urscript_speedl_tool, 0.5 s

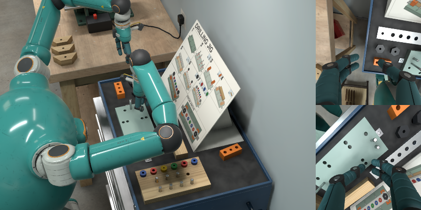R -75 1233 1309, 0 99 11, 37 -11 92, 13, tips 0 -16 145, 12 15 147, -12 15 146. L -149 1186 1547, 1 100 1, 37 0 -93, 43, tips 0 31 145, 12 -29 147, -12 -29 147. Base. Camera 1313, -1 69 73, 100 2 0

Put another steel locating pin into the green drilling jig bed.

speedl(in_tool([-0.152, -0.151, -0.026, -0.04, -0.13, 1.27]), a=5) # right
rq_move(229) # right
set_thumb([0.000, 0.000, 0.000]) # right
set_index([0.000, 0.000, 0.000]) # right
set_middle([0.000, 0.000, 0.000]) # right
speedl(in_tool([0.000, 0.000, 0.000, 0.00, 0.00, 0.00]), a=5) # left
rq_move(167) # left
set_thumb([0.000, 0.000, 0.000]) # left
set_index([0.000, 0.000, 0.000]) # left
set_middle([0.000, 0.000, 0.000]) # left
set_base([0.000, 0.000, 0.000])
